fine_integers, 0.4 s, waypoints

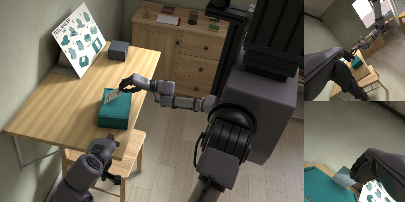R 566 -325 1129, 78 29 -56, 51 22 83, 0, tips 15 41 124, 21 52 125, 5 52 125, -12 43 56, -28 40 50. L 360 211 1303, 6 -33 -94, -17 93 -34, 96, tips 15 13 123, 26 -105 124, 5 -107 125, -11 -40 66, -27 -38 59. Base. Camera 66 792 2133, 22 -72 -66, -92 -37 10
56619,-32481,112948,13272,19702,10229,0,1504,4082,12351,2087,5226,12497,500,5209,12481,-1177,4277,5577,-2779,4033,5035,35992,21051,130269,-2741,30505,-5319,9600,1500,1252,12274,2592,-10539,12411,500,-10655,12482,-1134,-4036,6557,-2706,-3766,5926,0,0,0

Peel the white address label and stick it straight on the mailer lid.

55134,-33075,109548,13345,19628,10194,0,1610,4810,12089,2099,4755,12303,500,4841,12285,-1157,4197,5650,-2758,4040,5029,35927,21076,130199,-2742,30506,-5319,9600,1460,1270,12260,2614,-10552,12484,500,-10671,12480,-1153,-4034,6566,-2737,-3763,5847,-31,35,0
